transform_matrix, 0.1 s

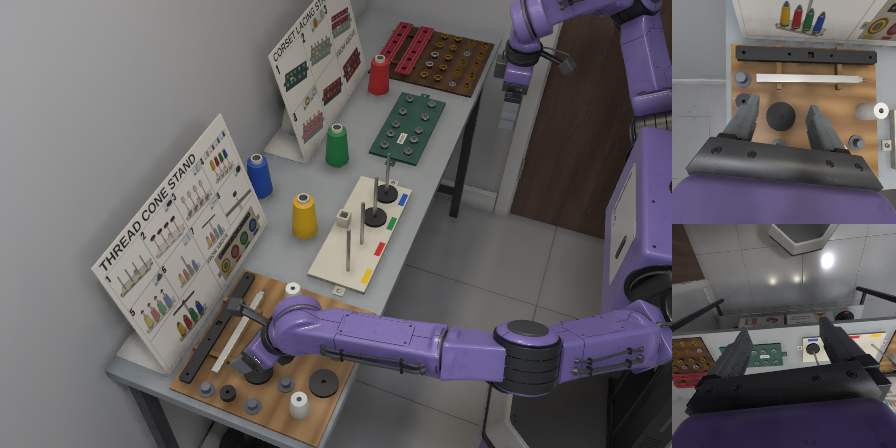R 379 -191 259, 0 0 -100, 0 100 0, 94. L 735 403 84, 53 -15 -84, -27 -96 0, 66. Base. Camera 405 960 1131, 19 -64 -75, -96 -29 0
right matrix: -1.000 -0.002 0.001 0.379 -0.002 1.000 0.001 -0.191 -0.001 0.001 -1.000 0.259; gripper: 0.094
left matrix: 0.805 -0.267 0.530 0.735 -0.223 -0.964 -0.147 0.403 0.550 0.000 -0.835 0.084; gripper: 0.066
base: 0.000 0.000 0.000

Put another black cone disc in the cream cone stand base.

left matrix: 0.805 -0.267 0.530 0.735 -0.223 -0.964 -0.146 0.403 0.550 0.000 -0.835 0.080
